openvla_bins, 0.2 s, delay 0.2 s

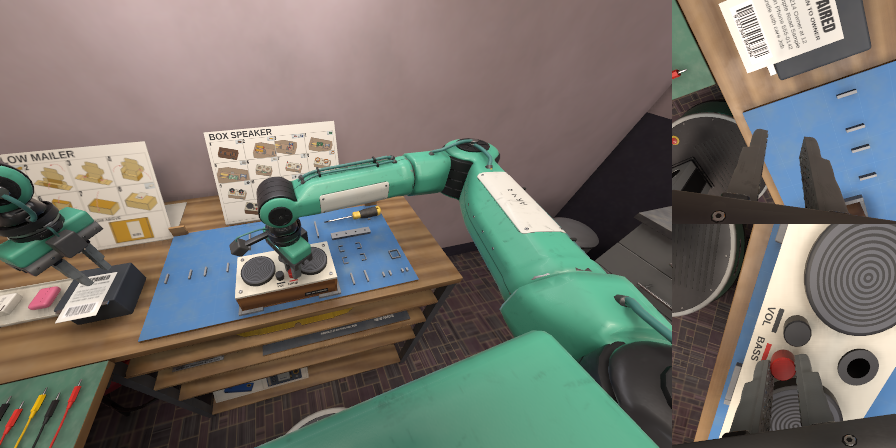R -103 111 566, 0 72 70, -69 -50 52, 19. L -478 95 464, 0 72 69, 28 -67 69, 27. Base. Camera 574, 0 -72 -70

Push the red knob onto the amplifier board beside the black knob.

128 128 128 128 128 128 78 128 128 128 128 128 128 62 128 128 128
